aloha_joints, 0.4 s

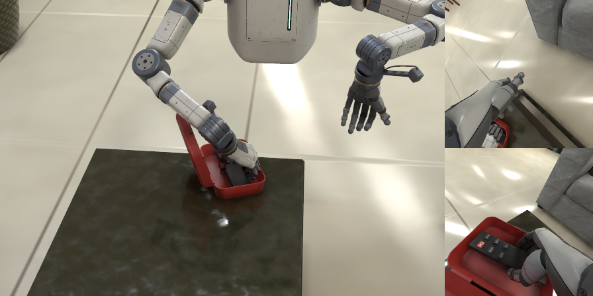R joints 46 29 -73 81 87 -80 -63, 313 -79 351, -23 -26 -94, -40 90 -15, 46, tips 15 16 124, 21 77 125, 4 77 125, -13 76 121, -28 76 109. L joints 76 64 -79 113 94 -96 -148, 376 234 531, 42 -21 -88, 87 -20 46, 0, tips 64 -96 80, 23 -80 105, 5 -84 111, -11 -62 121, -32 -54 108. Torso joints 178. Camera 1722 64 1420, -81 -10 -58, -11 99 -1
[1.334, 1.118, -1.380, 1.970, 1.639, -1.683, -2.578, 0.00, 0.064, -0.096, 0.080, 0.023, -0.080, 0.105, 0.005, -0.084, 0.111, -0.011, -0.062, 0.121, -0.032, -0.054, 0.108, 0.800, 0.515, -1.279, 1.422, 1.518, -1.405, -1.101, 0.48, 0.015, 0.016, 0.124, 0.021, 0.077, 0.125, 0.004, 0.077, 0.125, -0.013, 0.076, 0.121, -0.028, 0.076, 0.109, 0.178]

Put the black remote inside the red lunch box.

[1.334, 1.118, -1.379, 1.969, 1.639, -1.684, -2.578, 0.00, 0.064, -0.096, 0.080, 0.023, -0.081, 0.105, 0.005, -0.084, 0.111, -0.011, -0.062, 0.121, -0.032, -0.053, 0.108, 0.795, 0.507, -1.285, 1.405, 1.507, -1.398, -1.108, 0.33, 0.014, 0.040, 0.118, 0.021, 0.063, 0.123, 0.004, 0.071, 0.124, -0.012, 0.072, 0.121, -0.028, 0.074, 0.109, 0.177]
